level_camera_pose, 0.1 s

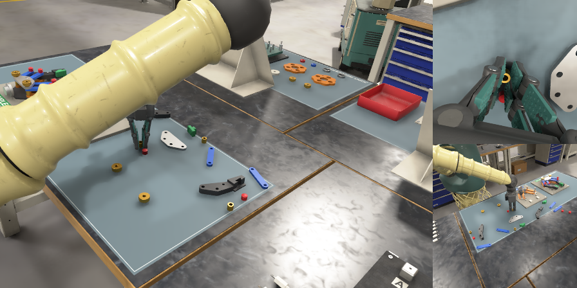R -171 625 963, 1 100 0, 97 -1 24, 11. Base. Camera 648, 5 54 84, 100 -9 0
R457656491501600500597499524011 B500500500

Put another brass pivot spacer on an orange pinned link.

R457654491501600500597499524000
